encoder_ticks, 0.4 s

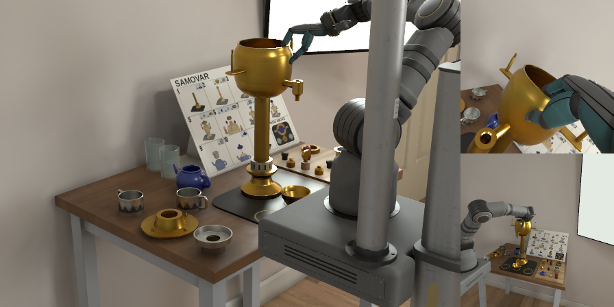R joints -63 -42 -92 97 14 57 -61, 422 -216 376, 25 34 -91, 89 28 35, 0, tips 13 34 104, 19 51 105, 6 42 105. Torso joints 565. Base. Camera -587 1065 730, 64 -68 -35, -73 -68 -1
1329,1565,996,3149,2210,2694,1359,0,13,34,104,19,51,105,6,42,105,565,0,0,2048

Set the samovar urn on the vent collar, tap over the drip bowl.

1295,1481,938,3197,2174,2638,1278,0,15,67,84,18,40,102,4,29,97,565,0,0,2048
